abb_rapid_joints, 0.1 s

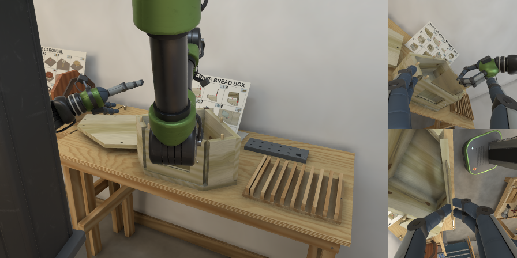R joints -7 10 115 1 -88 -155, 546 -126 280, -4 28 -96, -97 21 10, 0, tips 0 -8 144, 12 6 146, -12 6 146. L joints -15 -26 117 115 -45 24, 467 12 327, 87 -47 -16, -24 -69 68, 126, tips 0 75 145, 12 -74 147, -12 -74 147. Torso joints 828. Base. Camera -421 -355 654, 90 15 -42, 18 -98 2
T_ROB_R: MoveAbsJ [-6.7,10.4,114.7,0.6,-88.1,-154.7], vmax, fine, tool0;
T_ROB_R: g_MoveTo 0.0;
T_ROB_R: Set_thumb [0.0,-8.4,144.4];
T_ROB_R: Set_index [11.5,6.4,146.1];
T_ROB_R: Set_middle [-11.5,6.1,146.5];
T_ROB_L: MoveAbsJ [-15.0,-25.5,117.0,115.1,-45.0,24.0], vmax, fine, tool0;
T_ROB_L: g_MoveTo 126.1;
T_ROB_L: Set_thumb [0.0,75.2,145.4];
T_ROB_L: Set_index [11.5,-74.1,146.5];
T_ROB_L: Set_middle [-11.5,-74.1,146.5];
Set_torso [828.2];
Set_base [0.0,0.0,0.0];

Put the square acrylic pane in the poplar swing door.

T_ROB_R: MoveAbsJ [-6.7,7.7,111.2,0.6,-81.9,-154.9], vmax, fine, tool0;
T_ROB_R: Set_thumb [0.0,4.7,138.3];
T_ROB_R: Set_index [11.5,-4.5,140.9];
T_ROB_R: Set_middle [-11.5,-6.0,141.0];
T_ROB_L: MoveAbsJ [-15.0,-25.5,116.9,115.2,-45.1,23.8], vmax, fine, tool0;
Set_base [0.1,0.0,0.0];
